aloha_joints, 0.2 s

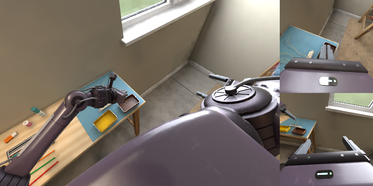R joints 45 128 -135 113 63 34 -113, 211 -514 226, 94 15 -32, 23 -95 21, 110. L joints 46 13 -68 94 -46 -35 -116, 456 -188 152, 29 -64 -71, -91 -41 0, 3. Torso joints 790. Base. Camera 110 -44 690, 45 -32 -83, -58 -81 0
[0.806, 0.222, -1.179, 1.640, -0.801, -0.617, -2.029, 0.03, 0.788, 2.227, -2.357, 1.981, 1.101, 0.593, -1.973, 1.00, 0.790, 0.000, 0.000, 0.000]

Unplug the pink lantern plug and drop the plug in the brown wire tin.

[0.810, 0.165, -1.221, 1.543, -0.743, -0.606, -2.076, 0.00, 0.788, 2.227, -2.357, 1.981, 1.101, 0.593, -1.973, 1.00, 0.790, 0.000, 0.000, 0.000]
